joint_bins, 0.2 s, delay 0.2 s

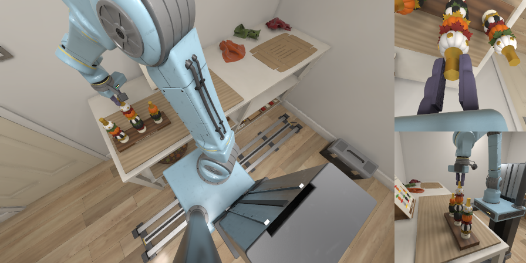R joints -28 18 -2 105 -17 67 -25, 464 201 283, -1 0 -100, -53 85 0, 17. Torso joints 552. Camera -8 147 700, 37 -27 -89, -58 -81 0

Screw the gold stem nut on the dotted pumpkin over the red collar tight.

110 130 105 127 135 128 204 35 128
